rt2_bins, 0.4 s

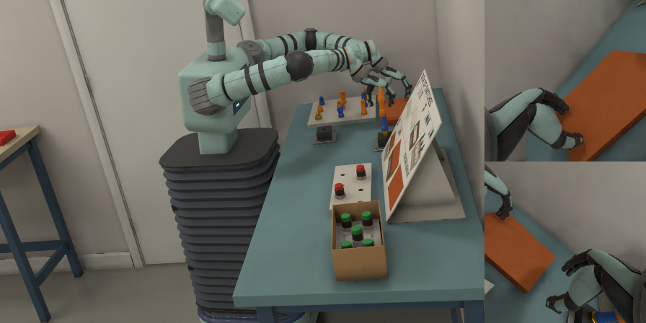R 569 87 98, 0 8 -100, 100 -5 -1, 49, tips 13 8 104, 18 70 105, 4 71 105. L 608 289 49, 0 -4 -100, -100 2 0, 46, tips 13 -11 104, 17 -69 105, 4 -70 105. Base. Camera 814 -1891 823, -34 85 -39, 94 29 -19

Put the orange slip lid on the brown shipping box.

0 130 129 127 128 128 128 97 128 128 128 128 128 128 128 128 128 128 130 129 127 128 127 98 128 128 128 128 128 128 128 128 128 128 128 128
